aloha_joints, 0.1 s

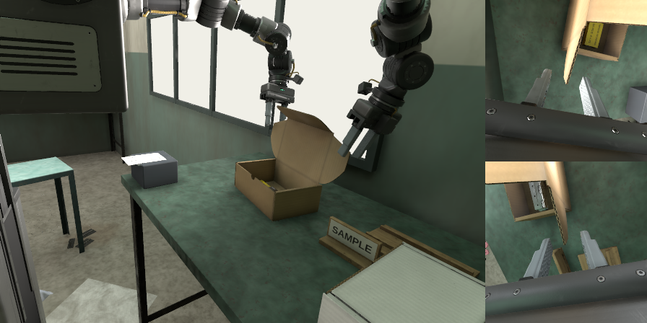R joints 101 8 -131 60 -46 47 -115, 628 -109 188, -18 31 -93, 98 2 -18, 44. L joints 100 18 -130 57 -57 48 -134, 631 230 189, -18 -31 -93, -98 3 18, 44. Torso joints 799. Base. Camera 95 -570 372, 44 84 -33, 89 -45 6
[1.754, 0.318, -2.274, 1.002, -0.986, 0.836, -2.332, 0.40, 1.766, 0.133, -2.288, 1.049, -0.807, 0.818, -2.007, 0.40, 0.799, 0.000, 0.000, 0.000]

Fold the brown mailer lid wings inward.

[1.757, 0.322, -2.268, 1.014, -0.988, 0.828, -2.327, 0.40, 1.767, 0.139, -2.286, 1.057, -0.806, 0.814, -2.007, 0.40, 0.799, 0.000, 0.000, 0.000]
